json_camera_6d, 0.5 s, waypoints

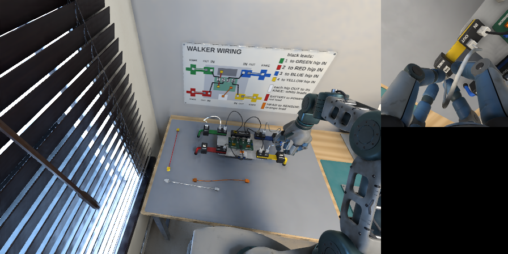R 428 98 797, 0 67 74, 27 -72 64, 2, tips 0 -11 156, 28 0 160, 0 10 156, -28 0 161. Base. Camera 807, 0 -66 -75
{"arm": {"position": [0.428, 0.098, 0.797], "rotation": [-0.964, -0.196, 0.182, 0.267, -0.717, 0.643], "gripper": 0.002, "thumb": [0.000, -0.011, 0.156], "index": [0.028, 0.000, 0.160], "middle": [0.000, 0.010, 0.156], "ring": [-0.028, 0.000, 0.161]}, "base": [0.000, 0.000, 0.000]}

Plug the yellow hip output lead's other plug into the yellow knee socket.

{"arm": {"position": [0.429, 0.094, 0.803], "rotation": [-0.989, -0.107, 0.099, 0.146, -0.742, 0.654], "gripper": 0.000, "thumb": [0.000, 0.008, 0.145], "index": [0.028, 0.000, 0.160], "middle": [0.000, -0.022, 0.132], "ring": [-0.027, 0.000, 0.161]}, "base": [0.000, 0.000, 0.000]}
